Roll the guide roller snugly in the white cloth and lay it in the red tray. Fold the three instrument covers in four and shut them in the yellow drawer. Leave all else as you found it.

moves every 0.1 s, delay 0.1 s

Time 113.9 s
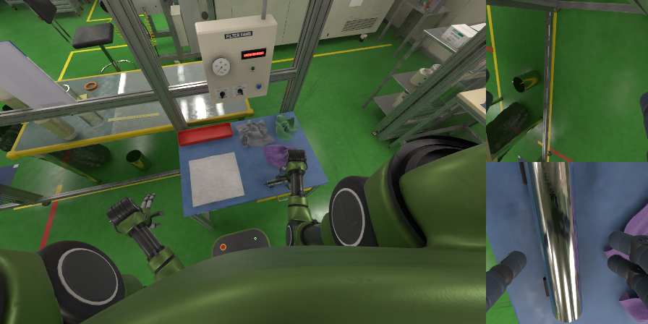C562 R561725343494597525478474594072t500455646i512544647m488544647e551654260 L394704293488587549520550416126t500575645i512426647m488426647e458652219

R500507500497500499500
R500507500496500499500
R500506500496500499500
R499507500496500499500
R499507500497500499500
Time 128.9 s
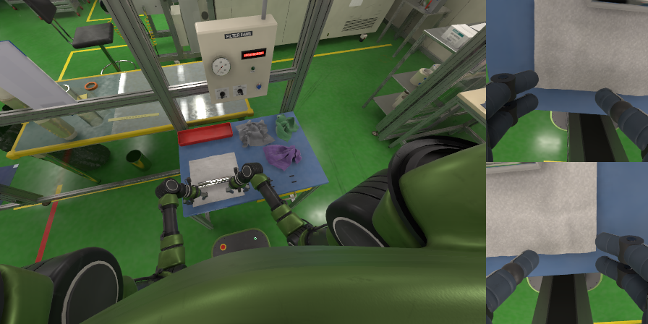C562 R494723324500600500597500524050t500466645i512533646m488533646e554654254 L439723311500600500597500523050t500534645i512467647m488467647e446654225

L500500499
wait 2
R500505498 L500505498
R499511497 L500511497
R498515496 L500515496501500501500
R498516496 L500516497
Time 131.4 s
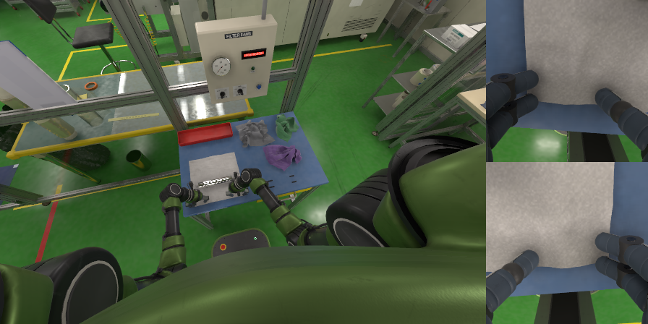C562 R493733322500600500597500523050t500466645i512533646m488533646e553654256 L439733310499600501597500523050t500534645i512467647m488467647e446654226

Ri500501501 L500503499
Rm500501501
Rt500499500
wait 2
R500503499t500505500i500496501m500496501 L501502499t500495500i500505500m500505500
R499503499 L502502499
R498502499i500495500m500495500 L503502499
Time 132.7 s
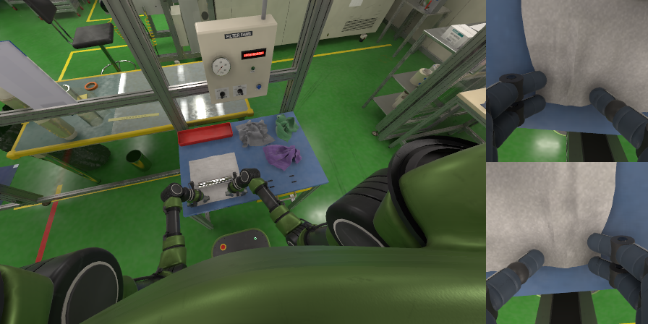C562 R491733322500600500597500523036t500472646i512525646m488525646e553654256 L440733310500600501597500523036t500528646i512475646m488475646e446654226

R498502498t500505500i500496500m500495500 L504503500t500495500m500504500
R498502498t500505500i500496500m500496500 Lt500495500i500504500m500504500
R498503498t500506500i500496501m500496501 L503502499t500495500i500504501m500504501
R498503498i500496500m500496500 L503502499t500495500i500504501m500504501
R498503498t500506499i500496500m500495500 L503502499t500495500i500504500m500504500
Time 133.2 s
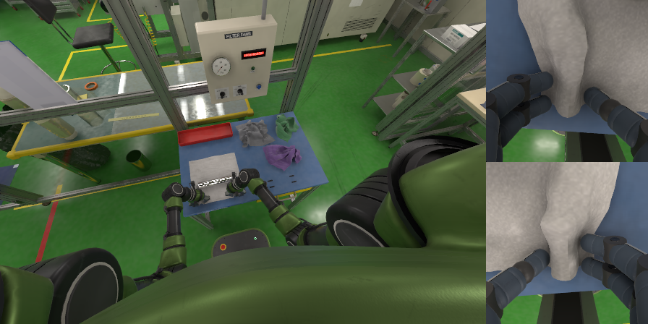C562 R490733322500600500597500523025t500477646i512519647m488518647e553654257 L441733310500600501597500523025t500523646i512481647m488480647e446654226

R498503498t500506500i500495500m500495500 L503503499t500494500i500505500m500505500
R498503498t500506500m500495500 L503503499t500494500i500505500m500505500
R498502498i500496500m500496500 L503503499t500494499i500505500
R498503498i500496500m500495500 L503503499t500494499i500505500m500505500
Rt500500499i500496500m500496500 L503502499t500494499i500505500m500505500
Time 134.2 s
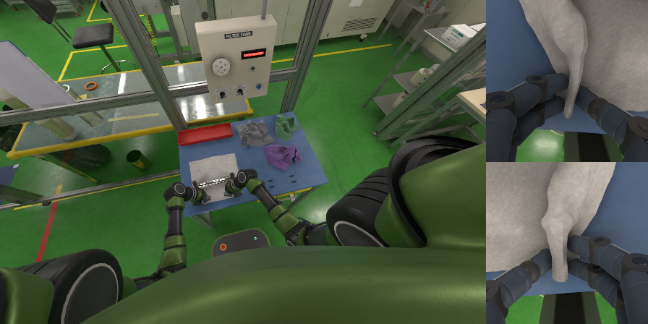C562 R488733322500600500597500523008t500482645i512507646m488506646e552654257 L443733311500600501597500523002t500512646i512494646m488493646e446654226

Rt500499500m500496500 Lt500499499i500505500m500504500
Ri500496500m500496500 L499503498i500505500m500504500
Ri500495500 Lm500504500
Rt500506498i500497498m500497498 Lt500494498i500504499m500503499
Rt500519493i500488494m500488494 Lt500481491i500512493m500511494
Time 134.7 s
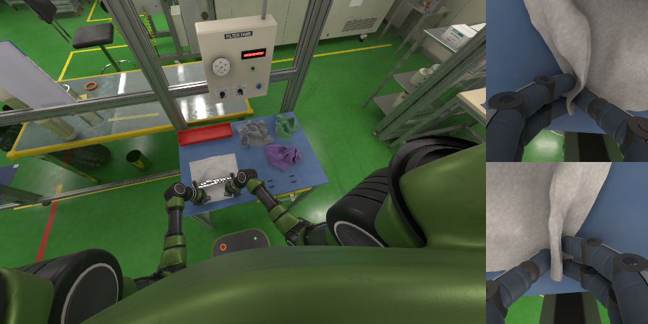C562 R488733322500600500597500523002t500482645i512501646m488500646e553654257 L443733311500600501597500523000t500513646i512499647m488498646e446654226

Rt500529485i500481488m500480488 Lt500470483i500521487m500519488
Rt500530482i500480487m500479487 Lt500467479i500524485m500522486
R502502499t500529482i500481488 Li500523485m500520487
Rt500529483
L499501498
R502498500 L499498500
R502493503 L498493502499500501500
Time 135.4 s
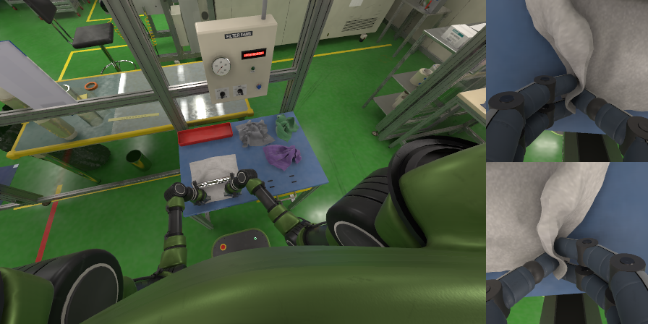C562 R488733322500600500597500523000t500486643i512498643m488496643e553654257 L443733311500600501597500523000t500511645i512500646m488501644e446654226

R501488505 L498489505
R499485507 L498486507
R499485508 L498485508499500500500
R499486509499499499500 L497485510498500500500
R498486511498499499500 L497486511
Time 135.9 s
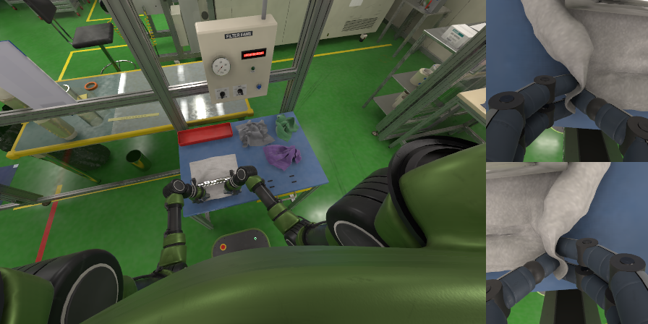C562 R488728324500600500597500523000t500487643i512498643m488496643e552654258 L443728314500600499597500523000t500511645i512500646m488501644e445654228

R498487512497500499500 L497487511497500500500
R498488512 L497488512497500500500
R498488512497500499500 L496488512497500499500
R497488512 L496488512497500499500
R498489513497500499500 L496489513497500499500
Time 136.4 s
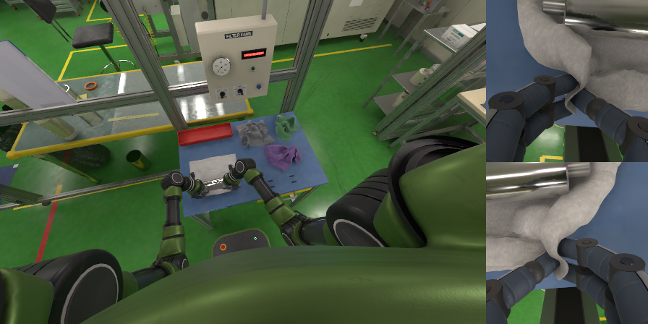C562 R486723329501600496597500523000t500487643i512498643m488496643e548654263 L441723318501600495597500523000t500511645i512500646m488501644e444654234

R498490514497500499500 L496490514496500500500
R498491515496500499500 L496491515496500500500
R497492515495500499500 L496492515496500499500
R497493515495500499500 L496492515496500499500
R497494515495500499500 L496493515495500499500
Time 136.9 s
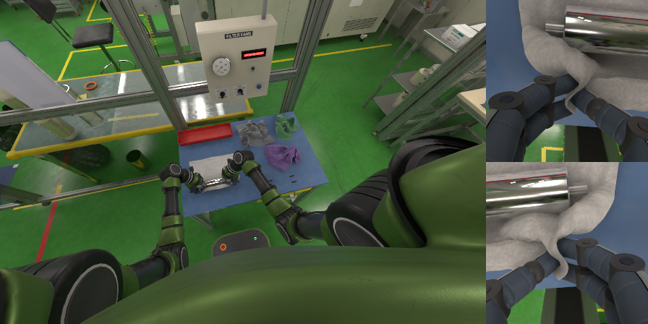C562 R485720335502599490597500523000t500487643i512498643m488496643e544653271 L440720325502599490597500523000t500511645i512500646m488501644e442654243

R497495516496500499500 L496495515495500499500
R497497516495500498500 L496496516494500499500
R497498517494500498500 L496498517494500499500
R496500517493500498500 L495499517493500499500
R496501517493500498500 L495501517493500498500
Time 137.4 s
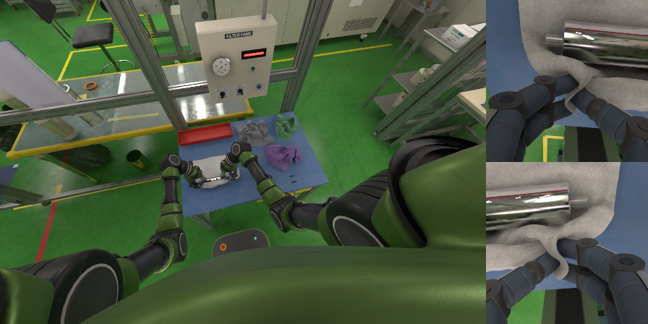C562 R483718342505598482597500523000t500487643i512498643m488496643e539651281 L439719331504598481597501523000t500511644i512500646m488501644e439652254

R496502516493500498500 L495502517493500498500
R497503516493500498500 L496503516493500498500
R497504515493500499500 L496504515494500499500
R497506515494500499500 L496505515494500499500
R497507515494500499500 L496506515494500499500
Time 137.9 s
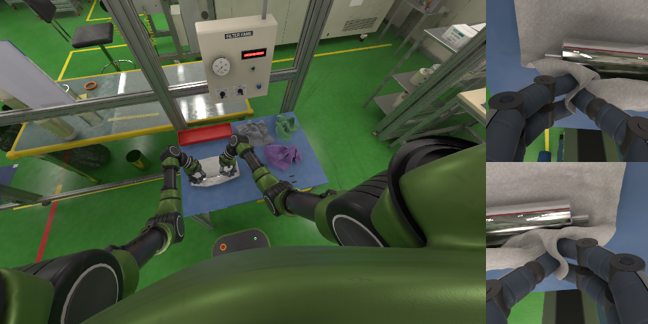C562 R482720348507596472597500523000t500487643i512498643m488496643e534646293 L437720338506596472597500523000t500511644i512500646m488501644e436647267

R498508515494500498500 L496507515494500499500
R499506511 L497505511
R500503506 L498503506498500500500
L499500501499500500500
hold
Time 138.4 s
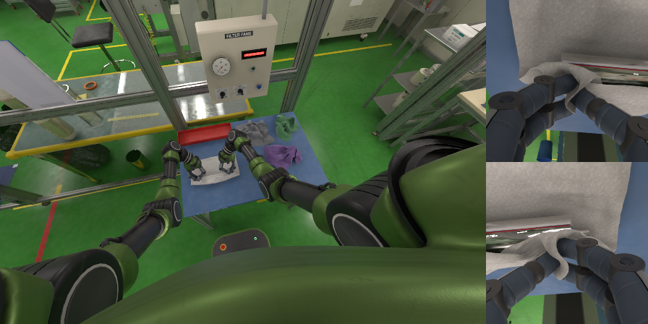C562 R481722352508594467597500523000t500487643i512498643m488495643e530641301 L436722342507594466597501523000t500511644i512500646m488501644e434643276

hold
hold
hold
hold
hold
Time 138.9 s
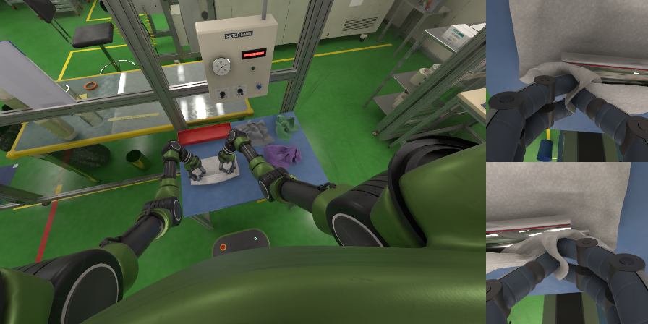C562 R481722353508594467597500523000t500487643i512498643m488495643e530641302 L436722342508594466597500523000t500511644i512500646m488501644e434643276

R501499499e500505501 Le500505500
Re501510499 Le500510499
Re501516498 Le500516497
Re502520497 Le501519497
Re502523497 Le501523496
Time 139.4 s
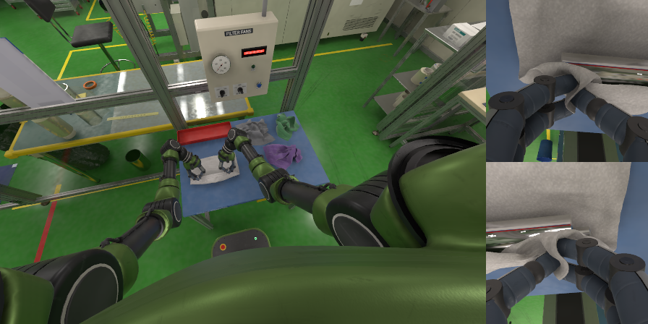C562 R481718353508594467597500523000t500487643i512498643m488495643e531641301 L436718342508594466597500523000t500511644i512500646m488501644e434643275

Re502526496 L500498499e501525496
Re502527497 Le501527497
Re502528497 Le500527497
Re501528498 Le500527498
Re501527499 Le500527499
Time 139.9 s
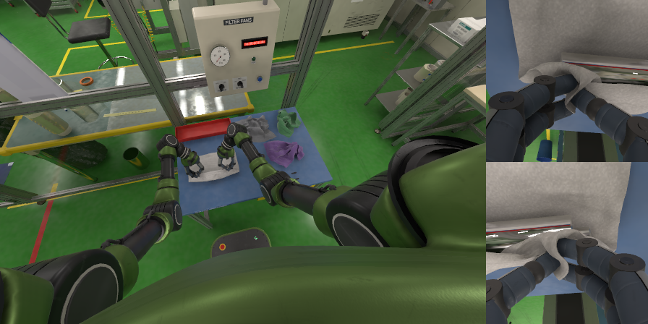C562 R481708353508594467597500523000t500487643i512498643m488495643e532643298 L436708342507594466597500523000t500511644i512500646m488501644e435645273

Re500527500 Le500527500
Re500527501 L499499498e500527500
Re500526501 L499500498e499526501
Re499523502 Le499523502
Re499519502 Le499519502
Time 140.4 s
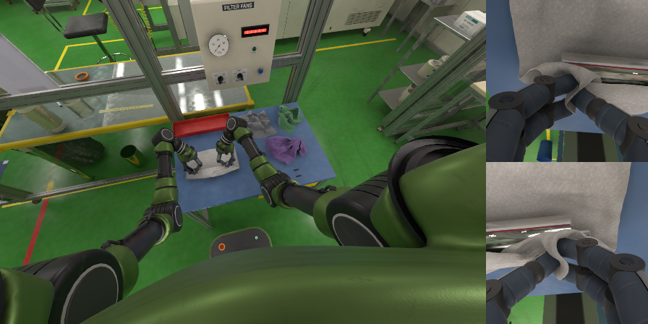C562 R481697353508594467597500523000t500487643i512498643m488495643e532643297 L436697342507594466597500523000t500511644i512500646m488501644e435645272

R501500499e499515502 Le499515503
Re499511502 L500500499
hold
hold
hold
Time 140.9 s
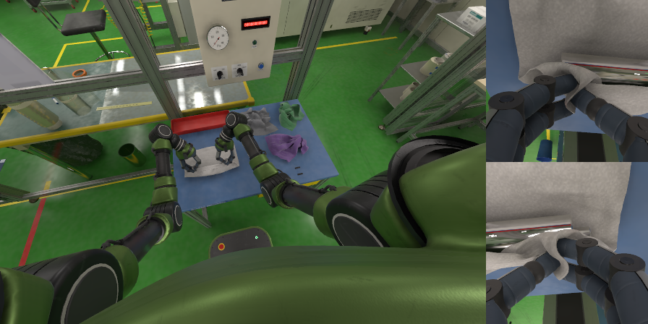C562 R481692353508594467597500523000t500487643i512498643m488495643e532643298 L436692342507594466597501523000t500511644i512500646m488501644e435645273

hold
R500501502498499500500 L499500502499500500500
R499501506497499499500 L498500506497500499500
R498502509495500499500 L497501509496500499500
R497502510495500499500 L497501510495500499500
R497503510495500499500 L497502510496500499500
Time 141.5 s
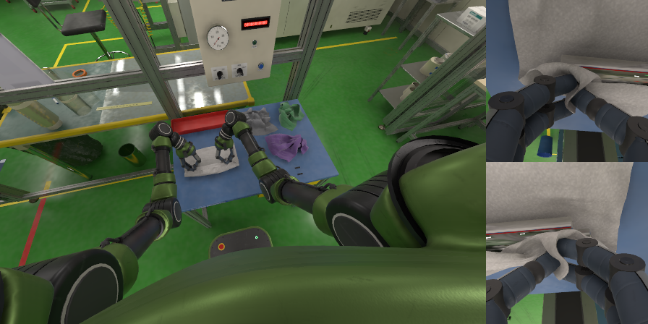C562 R480693355509592463597500524000t500487643i512498643m488495643e530641302 L435693344509592463597500523000t500511644i512500646m488501644e434642277

R498503509496500499500 L498502510496500499500
R498503509496500499500 L498503509496500499500
R498504509495500499500 L498504509495500499500
R498505509495500499500 L498504509495500499500
R498505509495500499500 L498505509495500499500
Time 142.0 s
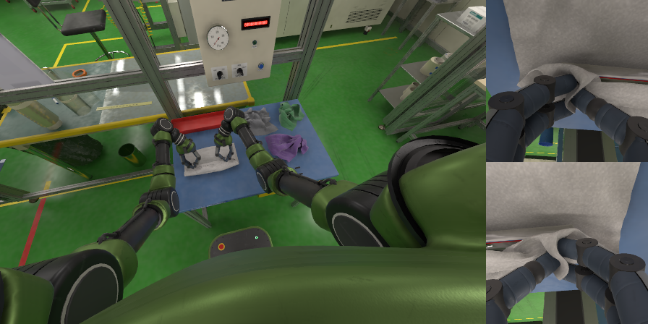C562 R479694359510589456597500524000t500487643i512498643m488495643e527635310 L434694349510589456597500523000t500511644i512500646m488501644e432637285

R499506508495500499500 L498506509495500499500
R499506507496500499500 L498506507496500499500
R500504505497500499500 L499504504497500499500
R500502502 L499502501
hold
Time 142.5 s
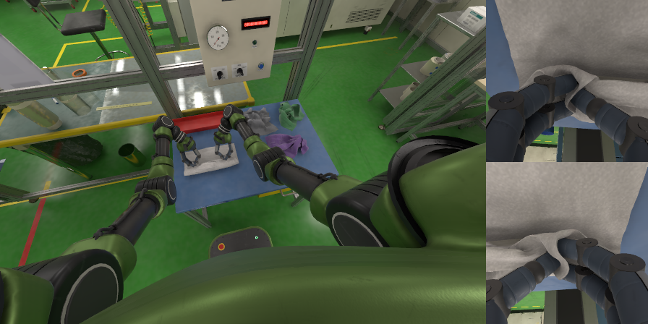C562 R478696362512586451597500524000t500487643i512498643m488495643e524628317 L434696351512586451597500523000t500511644i512499646m488501644e430632291

R501500498
hold
hold
R502502500t500524487i500485491m500486491 L499501500t500472483i500519488m500515491
R502503501t500510495i500502498m500503498 L498503501t500488493i500502496m500499498
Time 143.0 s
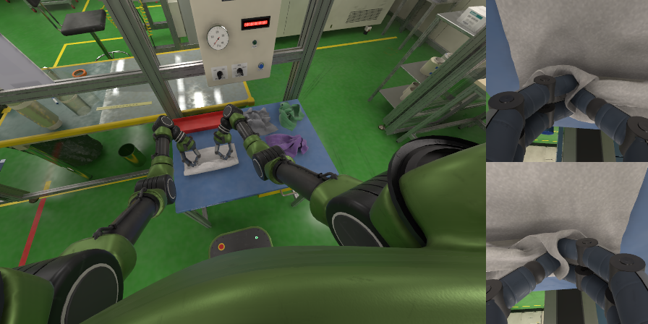C562 R478696362512586451597500524000t500487643i512498643m488496643e524628317 L434696352512586451597500523000t500511644i512499646m488501644e430632292

R503504503t500493501i500520502m500522502 L497504502t500508500i500482500m500480502
R503505503t500486503i500522503m500529504 L497505502t500516501i500476501m500480502
R504505504t500483503i500528503m500530504 L496504502t500518502i500474502m500472504
R503505504501500500500t500488502i500516502m500528504 L497504502i500485501m500475503
R502502505t500496501i500508501m500510501 L496502503501500501500t500504501i500495501m500488502
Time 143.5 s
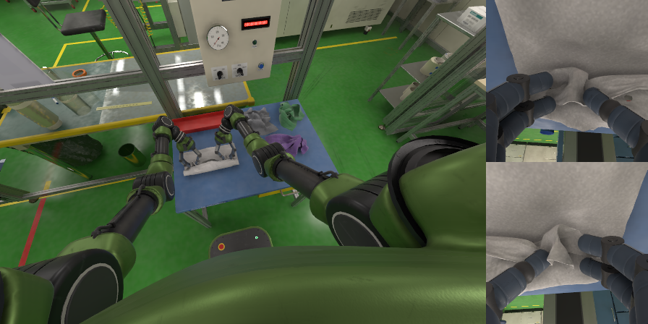C562 R479699364512586451597500524035t500473645i512525646m488526646e524626319 L432698353512586451597500523035t500527645i512474646m488475646e429629294

R502501505502500500500m500501500 L496501504m500499500
R502499506t500504499i500497499m500494499 L495500504502500501500t500495499i500503499m500506499
R503499506502500501500t500512497i500491498m500489498 L496499505t500488496i500509497m500512497
R503499507502500501500t500517494i500486496m500486496 L495499505502500500500t500500499i500500499m500501500
R503499506t500511497i500490498m500491498 L495499505502500500500t500503501i500498501
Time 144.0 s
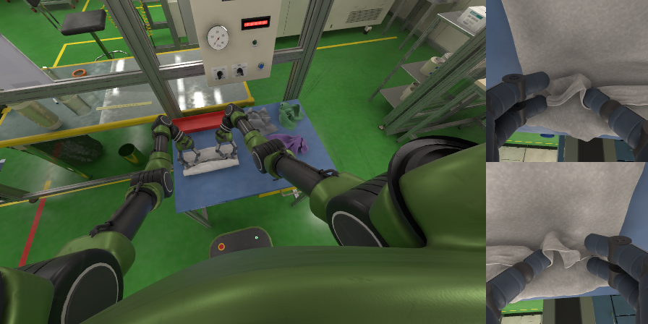C562 R480699367511588453597500524016t500485642i512517644m488518644e524624321 L430699355511587453597500523027t500522644i512478645m488478646e428627296

R502498506502500500500t500504500i500495500m500495500 L495498504
R502496506502500500500t500498502i500500501m500500501 L496496504503500501500
R502492505506500501500t500497502m500501501 L497493503506500502500
R502489503509500502500i500501501m500501501 L498489503509500502500
R501486501512500503500t500498501 L499486502511500503500
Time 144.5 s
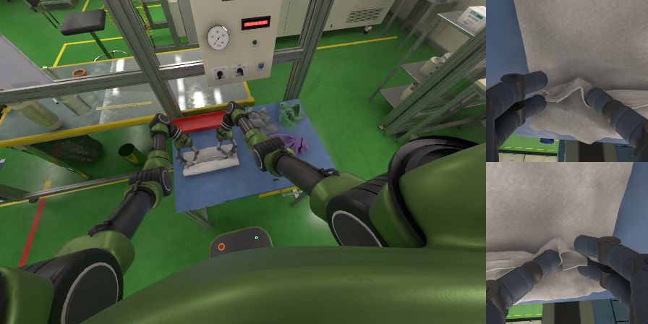C562 R480698370510590458597500524015t500484644i512515645m488517645e525626320 L428698357510590458597500523034t500526645i512475647m488474646e428628294

R501483500512500503500t500498501i500502501m500501501 L500483501512500503500
R500482501512500503500t500498501m500501501 L501482501512500503500
R500483501512500503500 L501483501512500503500
R500488501t500494501i500506501m500505501 L501488501
Rt500491501i500509501m500508501 L500494500505500501500
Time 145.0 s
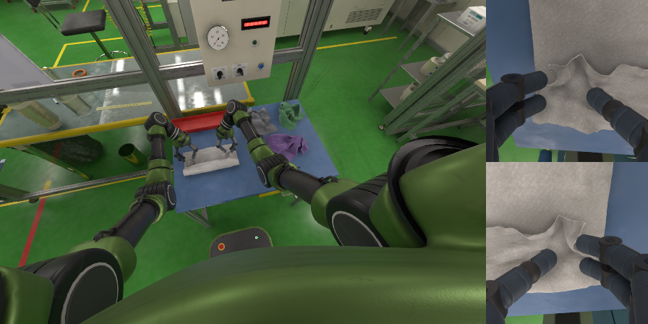C562 R480691372506596474597500523020t500482645i512517646m488519646e529635311 L428691359506596474597500523034t500526645i512475647m488474646e430636286

hold
L500499499
Rm500502500
hold
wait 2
R500499498
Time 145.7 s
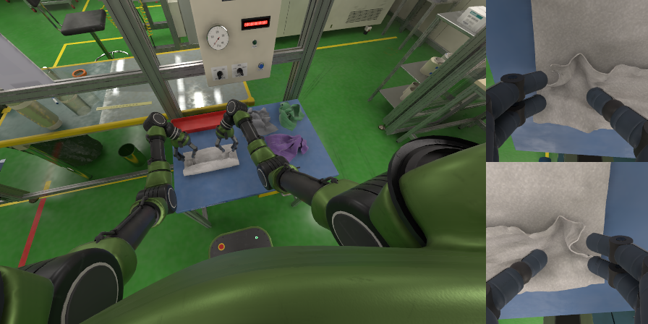C562 R480691371506597475597500523035t500474646i512525647m488526647e529635310 L428691359506597475597500523034t500526645i512475647m488474646e430637285

hold
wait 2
R496497492503500501500t500504500i500496500m500495500 L508496495502500501500t500496500i500504500m500504500
R492494485506500502500t500510500i500495500m500494500 L515494491505500501500t500492500i500507500m500507500
R489492479508500502500t500505500i500495500 L521492486507500502500t500491497i500507498m500506498
R490491476509500502500t500505500i500495500m500494500 L522492484508500502500t500498500i500503500m500502500
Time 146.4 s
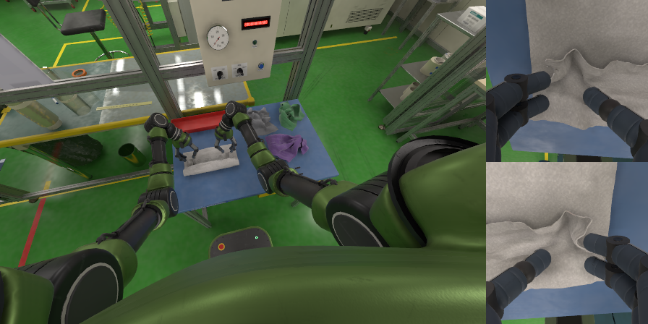C562 R478690368505598480597500524024t500480646i512521647m488521647e529639305 L431690357505598479597500523023t500520645i512480646m488479646e432640280

R492493476509500502500t500504500i500495500m500494500 L520493482508500502500t500496500i500505500m500504500
R494495475509500503500t500501500i500498500m500498500 L517495481509500502500t500498501i500503501
R499497475508500503500t500509497i500493498m500493498 L514497478509500502500t500497501i500504501
R502499474508500502500t500501500i500497500m500498500 L511499476509500502500t500496499i500504499m500503499
R505500474508500502500t500508497i500494498m500493498 L509500475508500502500t500484493i500513495m500513496
